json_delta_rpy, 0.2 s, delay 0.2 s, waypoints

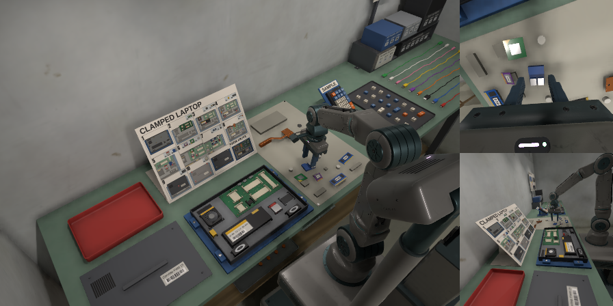R 403 -111 49, 0 0 -100, 99 -15 0, 43. Base. Camera -131 597 986, 58 -37 -73, -56 -83 -2

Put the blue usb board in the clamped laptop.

{"arm": {"position": {"x": 0.5, "y": -0.2, "z": -1.7}, "rotation": {"roll": -0.1, "pitch": -0.1, "yaw": -0.1}}, "base": {"forward": 0.5, "left": 0.0, "turn_left": 0.1}}
